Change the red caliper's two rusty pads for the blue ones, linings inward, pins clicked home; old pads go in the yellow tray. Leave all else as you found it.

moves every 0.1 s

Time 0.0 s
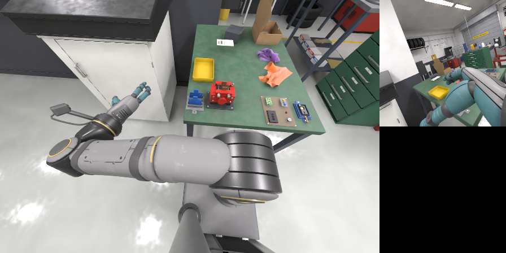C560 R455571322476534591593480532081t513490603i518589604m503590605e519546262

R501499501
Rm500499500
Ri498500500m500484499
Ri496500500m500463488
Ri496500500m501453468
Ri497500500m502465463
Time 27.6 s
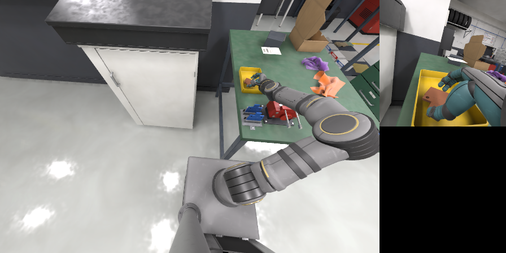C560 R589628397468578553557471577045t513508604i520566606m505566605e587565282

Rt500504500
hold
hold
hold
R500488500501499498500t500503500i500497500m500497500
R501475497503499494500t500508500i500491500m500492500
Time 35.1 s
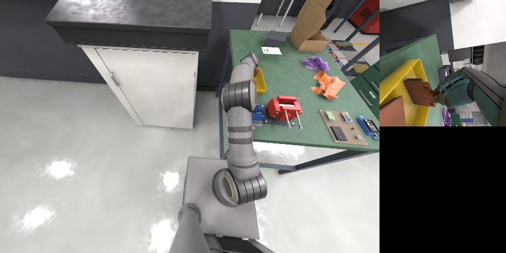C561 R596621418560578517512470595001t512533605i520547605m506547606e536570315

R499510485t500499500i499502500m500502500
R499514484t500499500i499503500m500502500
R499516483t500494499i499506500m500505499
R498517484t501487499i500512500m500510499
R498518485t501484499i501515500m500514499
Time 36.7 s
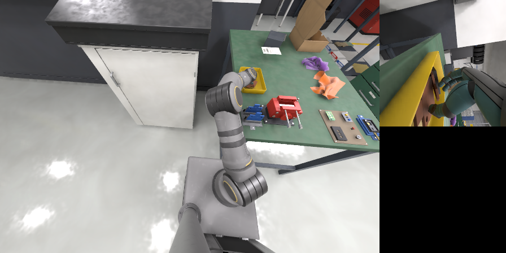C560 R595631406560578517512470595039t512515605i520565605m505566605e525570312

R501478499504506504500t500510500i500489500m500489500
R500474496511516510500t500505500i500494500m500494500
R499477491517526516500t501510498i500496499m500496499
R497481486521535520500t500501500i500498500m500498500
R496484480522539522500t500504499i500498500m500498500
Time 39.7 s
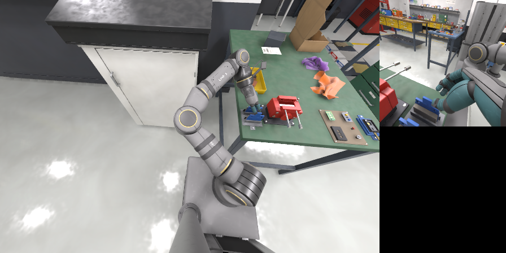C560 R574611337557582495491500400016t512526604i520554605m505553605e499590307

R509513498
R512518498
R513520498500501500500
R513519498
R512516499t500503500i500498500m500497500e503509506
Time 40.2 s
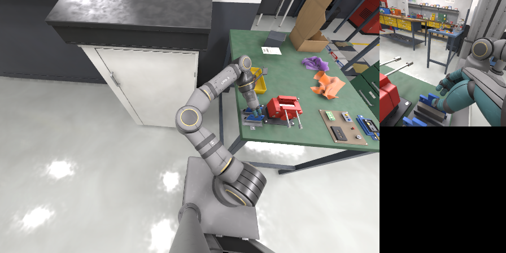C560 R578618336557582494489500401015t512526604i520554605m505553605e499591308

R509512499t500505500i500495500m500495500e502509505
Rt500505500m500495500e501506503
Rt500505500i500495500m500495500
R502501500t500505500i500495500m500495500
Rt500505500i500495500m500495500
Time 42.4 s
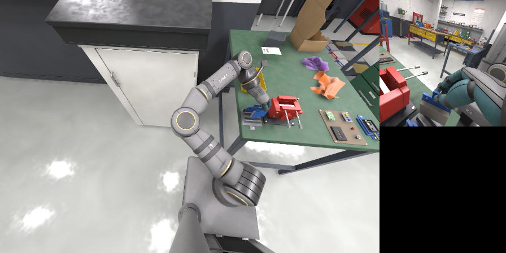C560 R581607337553585502527486405000t513534604i520545605m506545605e496586302

R519483505485455511500
R522483507486455513500
R525483508488455515500
R527483509490455516500
R530483509492455517500
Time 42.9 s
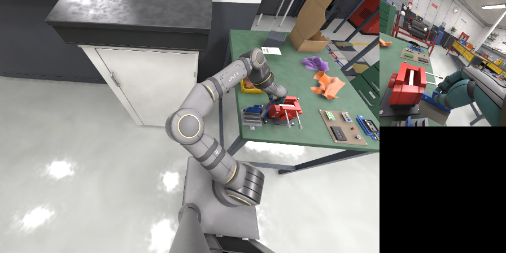C560 R589601340531594512578482440000t513534604i520545605m506545605e498570292

R532484510495455518500
R533484510497455519500
R534485511500455520500
R535486511502455519500
R535488511505455519500
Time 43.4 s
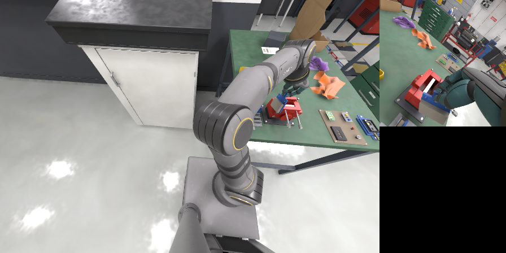C560 R599595344497598517600504496000t513534604i520545605m506545605e519549279

R534490511508456518500
R532492511510456517500
R530493510512455516500
R528495510514455515500
R525496509516455513500
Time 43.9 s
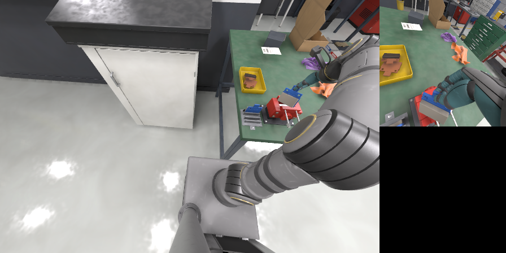C560 R610592348464592517582522553000t513534604i520545605m506545605e553543266

R523498508517455511500
R519500507518455509500e580539489
R516502506519456507500e571545498
R512504505519457505500e559546505
R508506504517461503500
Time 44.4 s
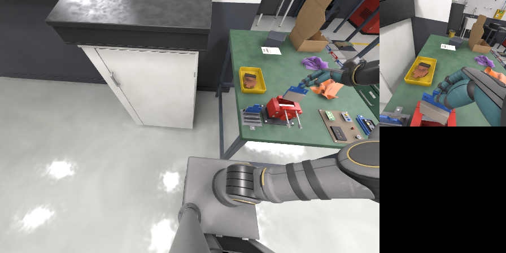C560 R616591350445583510534512593000t513534604i520545605m506545605e584557262

R504505502513472501500
hold
hold
hold
hold
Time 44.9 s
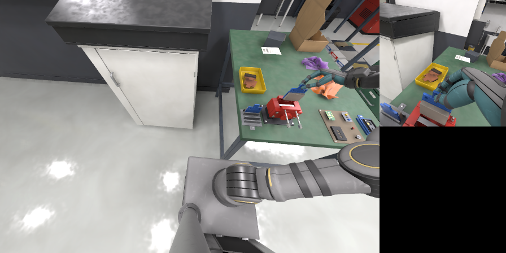C560 R617593351443582505511501599000t513534604i520545605m506545605e592565264

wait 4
R499499501
hold
hold
R498503500502501495500
R496508500504502490500
R495511501504501489500
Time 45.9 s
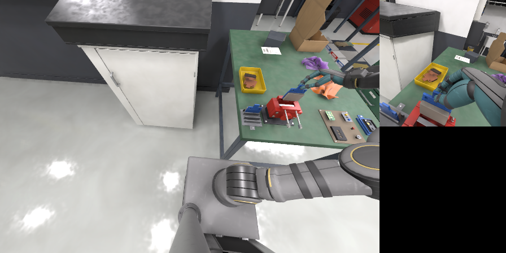C560 R617593351445583506511500599000t513534604i520545605m506545605e591563262

R495512502502501490500
R496512503
R497512502
R497509501
R496507501500500501500
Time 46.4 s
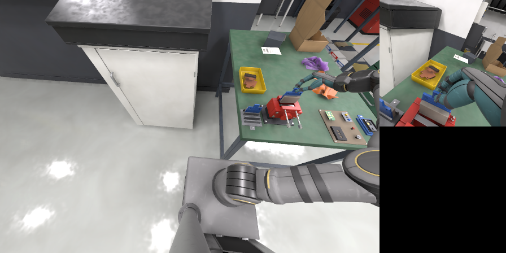C560 R615599352454588509512496599000t513534604i520545605m506545605e589561259

R497506501500500503500t504534479
R500507500501500505500
R504511500501500507500
R507515500501500508500
R506519500500500507500
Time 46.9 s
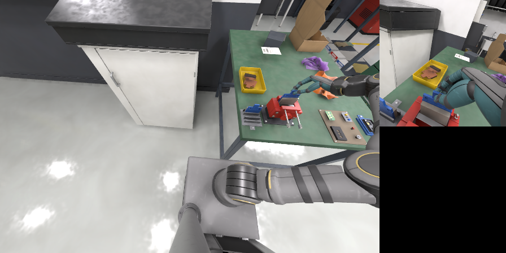C560 R616602352448585510512496599000t512534604i520545605m506545605e591564259

R505522500
R502522500500500502500
R501519500
R500513500
hold
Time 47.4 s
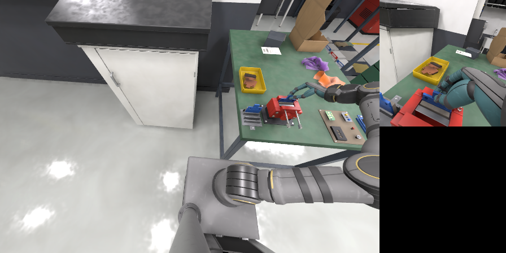C560 R617610351445583510512496599000t512534604i520545605m506545605e594568259

hold
hold
Rt503527486i497487494m498486493
Rt501510496i499495498m499495498
R500499500t500499500i500501500m500501500
R499496500t500499500i499502500
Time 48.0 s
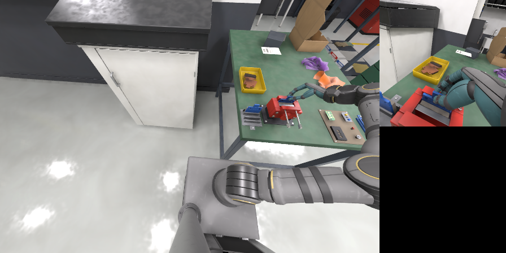C560 R617610351445583510512496599002t512531604i520546605m506546605e594568259

R498487500t500499500i500502500m500502500
R492477500t500499499i500502500m500503500
R475478497499499501500t500495500i500505500m500506500
R455487494498499501500t500494500i500505500m500506500
R438500491i500504500e469471479
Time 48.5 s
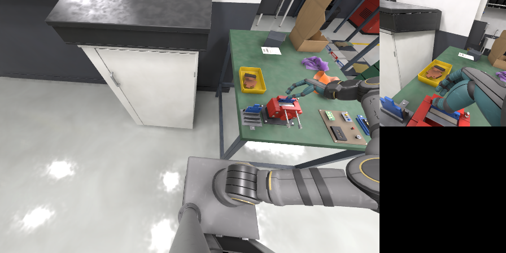C560 R609604350444583509512497599013t512526604i520552605m506553605e591564257

R432510489497499501500
R439519490497499502500i500501500
R452523492i500501500m499500500
R469519495
hold
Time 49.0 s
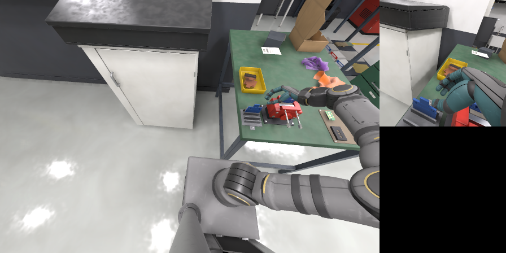C560 R589610347443582506511500599016t512525604i520554605m505554605e581556250

hold
hold
hold
hold
R496506502500499500500
R493513503
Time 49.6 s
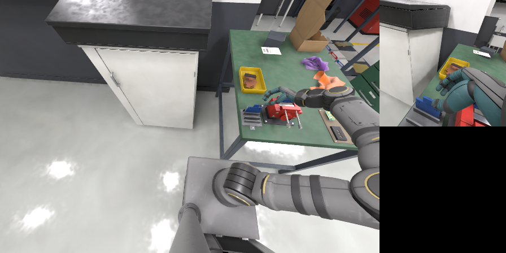C560 R588612347443582506510500599016t512525604i520554605m505554605e581556249

R489518503499498500500
R488520503
R488519502
R489516502t500502500i500498500m500497500
R492512501t500504500i500496500m500495500
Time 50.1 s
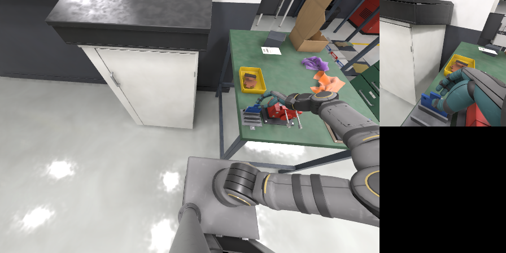C560 R584618348443582505509501600015t512525604i520553605m505553605e583557250

R495507501t500504500i500495500
Rt500504500i500495500m500495500
Rt500504500i500495500m500495500
Rt500504500i500495500m500495500
Rt500504500i500495500m500495500
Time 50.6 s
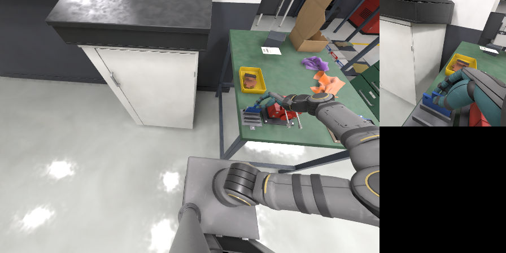C560 R582620348443582504509501600003t512531605i520546606m505546606e583558250

Rt501507498i499497499m500497498
Rt503521490i497491495m499491494
Rt505533480i496485491m499485489
Rt505534478i496483490m499483489
R500493500i496482490m499482489
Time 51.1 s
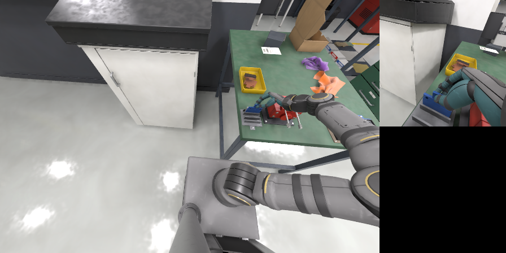C560 R582620348443582505509501600000t512534603i519545605m505545605e583558250

R500481500t506532480
R502466500i496482491
R506452500
R516445499
R528445497499500500500
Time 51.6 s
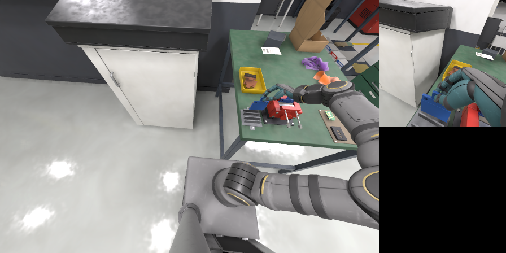C560 R585606348443582505509501600000t513534603i520545605m506545605e579555250

R541451495
R551459493498500500500
R558467492
R561476492498500500500
R558486493
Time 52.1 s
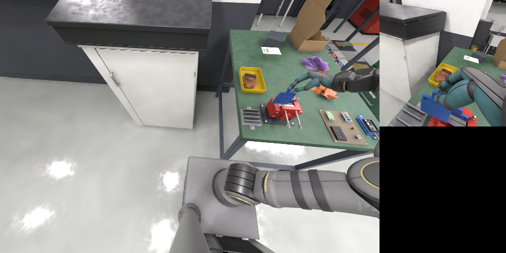C560 R605591345443582503509502600000t513534603i520545605m506545605e583557254

R550497494498500500500
R536503495
R521504497
R509503499499500500500
hold
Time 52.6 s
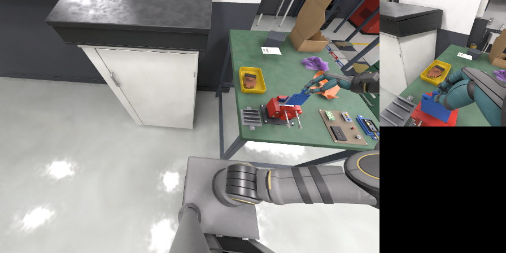C560 R616592343443582502509504600000t513534603i520545605m506545605e590563259

hold
hold
hold
R499503499507502496500
R497508497512504492500e487490474
R496511495512504491500e484488472
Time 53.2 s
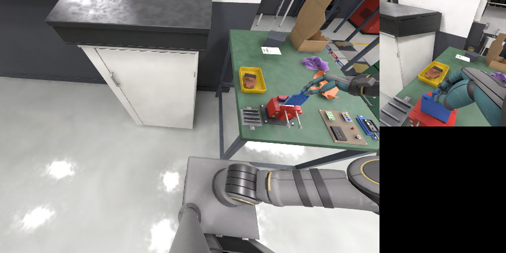C560 R616593343445583506510499599000t513534603i520545605m506545605e589562256

R495512495508503492500e486490479
R496513498
R497512499501501497500
R496513500
R495513501499500500500
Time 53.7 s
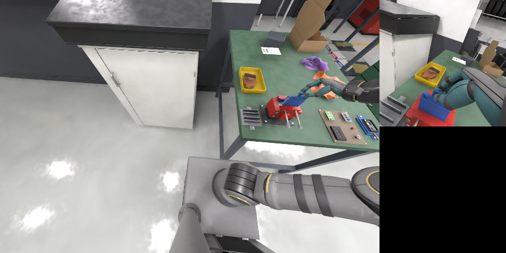C560 R615596342452586515513491599000t514535603i520545605m506545605e586560251

R496515501499499502500
R498516501499499505500
R502520501499499507500
R505523501500500509500
R505527500
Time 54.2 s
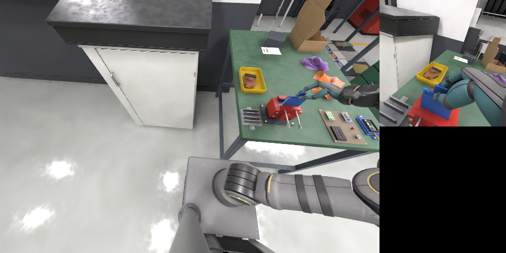C560 R616600342446583515513491599000t517535603i520546605m506545605e588562250

R505531500499500505500
R503532499
R503535498
R502500501500500500500
R502498500t499525484m496480492
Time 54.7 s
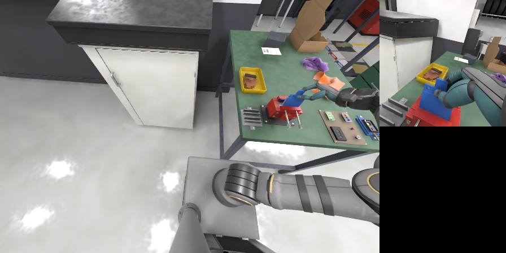C560 R617601343444581517513489599000t519540601i521550606m507549604e592565251

hold
Rt500527482m497480489
hold
R499498500501501499500
R499503501506502496500
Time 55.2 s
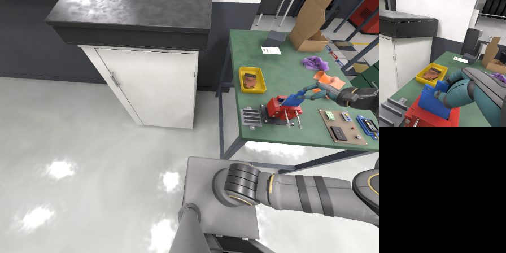C560 R616601343444581517514488598000t518538602i520549606m505547606e590565250

R499507502511504493500
R499511503511504493500
R499511503508503495500
R499509503
Rt500521489i497484494m499487493
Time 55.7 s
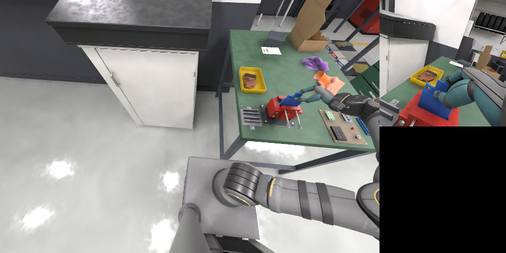C560 R616605344450582528516477596000t519538602i520549606m505545605e590566244

Rt499506497i499495498m500497498
Rt499499500i500501500m500501500
Rt499499500i500501500m500502500
Rt499498500i500501500m500502500
Ri500502500m500503500
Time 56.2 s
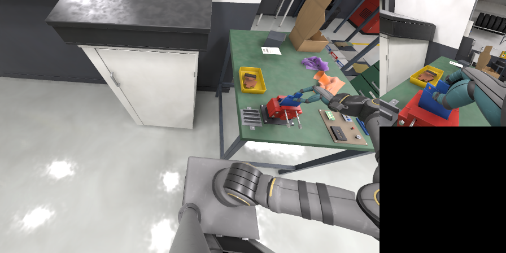C560 R616605345451582529516476596002t519535602i520552607m505548605e590567244

Rt498494501i500505499m500506500
Rt496490502i500504499
Rt496492502i500501499
Rt496495501
R500499501498500500500i500498500
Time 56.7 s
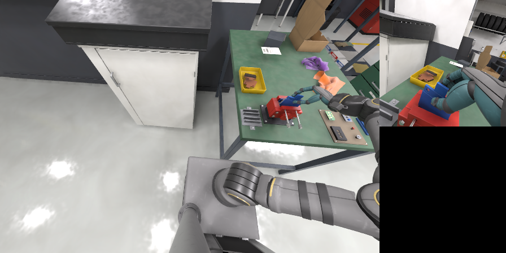C560 R616605345451582529516476596016t514526604i520555605m505554605e590567244

R501494503493498502500
R501488505486496505500
R501483507482494507500
R501482507480494507500
R500486505485496505500
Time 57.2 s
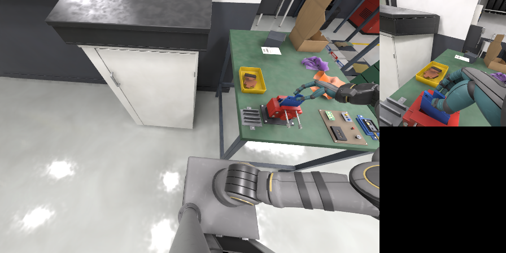C560 R616601346444582510511495599016t513526604i520554606m505554605e591565253

hold
hold
hold
hold
hold
R501501499499506502500
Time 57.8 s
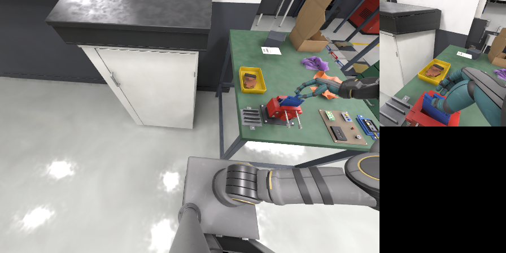C560 R616599346443582506511501599016t513526604i520554606m505554605e591565258

R502502497498511503500
R502502495497516505500
R502502495497518505500e484484489
R501502496498514504500
hold
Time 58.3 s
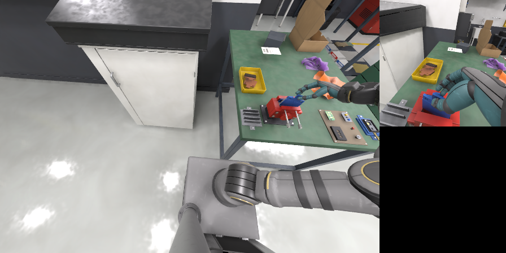C560 R617600344440579514529505596015t513526604i520554606m505554605e587561254

hold
Rt499501501i500496500m500497500
R500500501t499504501i500494500m500495500
Rt500504500i500494500m500495500
Rt500506500i500493500m500495500
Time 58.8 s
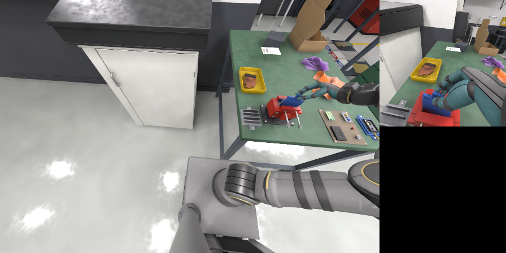C560 R617600344440578515531505595007t513529605i520548606m505549605e586560254

Rt500506500i500493500m500495500
Rt500505500m500495500
Rt501507498i499494498m500497499
Rt503523490i496489495m499491495
R500500501t505535479i495484491m498486490
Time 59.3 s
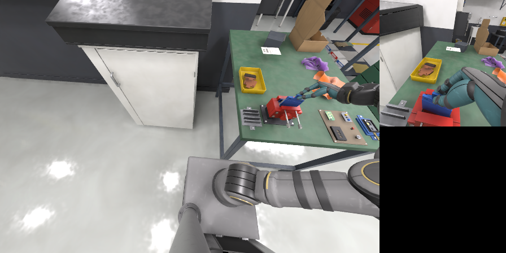C560 R617600344440578515531505595000t512531605i519542606m505544605e587560254

Rt506539475i495482490m498484489
Rt507539476i495479489m498482489
Rt507537477
hold
hold
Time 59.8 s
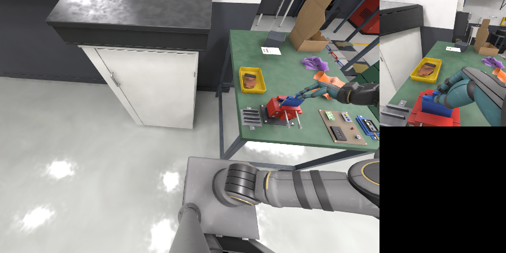C560 R617600344440578515531505595000t512533604i520543606m505545605e587560254

R500496500501495498500
R499492499502490497500
R498491498503484495500
R498491497504481495500
R499494498503484496500
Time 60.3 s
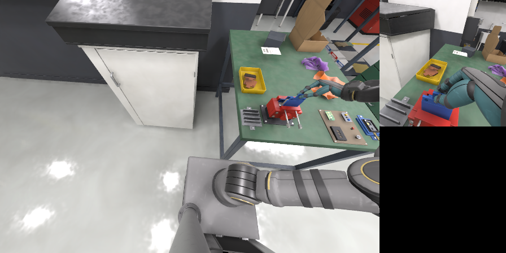C560 R616598344442581509518502598000t512533604i520543606m505545605e589562255

R499496499
hold
hold
hold
hold
R498499500500504497500
